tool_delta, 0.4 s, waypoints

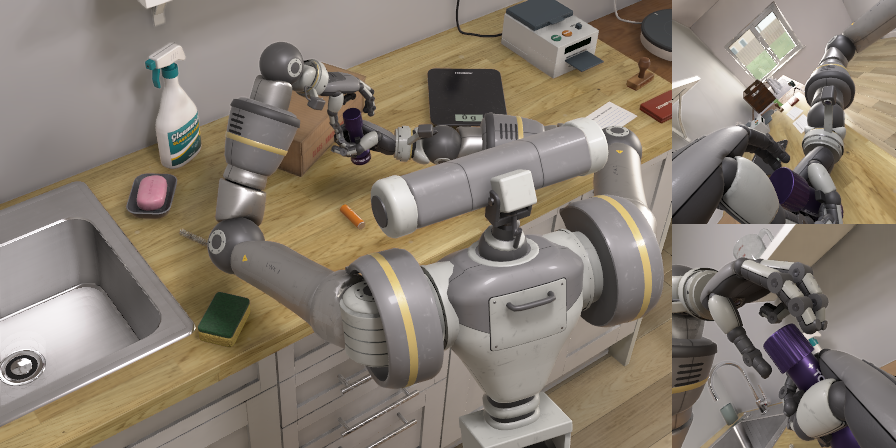R -10 1126 1436, -81 14 -57, -59 -29 76, 0, tips 1 48 93, 15 33 77, 5 32 62, -6 22 59, -14 24 65. L 23 1074 1461, 20 98 6, -81 20 -56, 55, tips 12 -6 105, 20 -73 105, 5 -73 105, -8 -33 56, -18 -33 50. Camera 1335, 0 67 74, 100 1 0

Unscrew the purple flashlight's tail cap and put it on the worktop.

R500500500500500500500t508526480i499498498m500496497r498501494l501499494 L498499502498501535491t500496500i500505500m500505500r500500500l500500500
